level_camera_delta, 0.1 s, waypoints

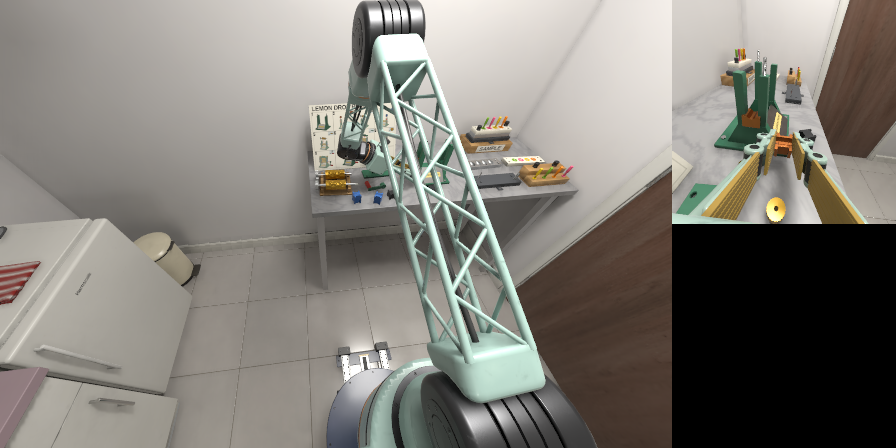R 348 664 877, 88 46 11, 12 0 -99, 30. Base. Camera 741, 0 76 65, 100 0 0

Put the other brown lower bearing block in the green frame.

R506486493499491496489 B500500500
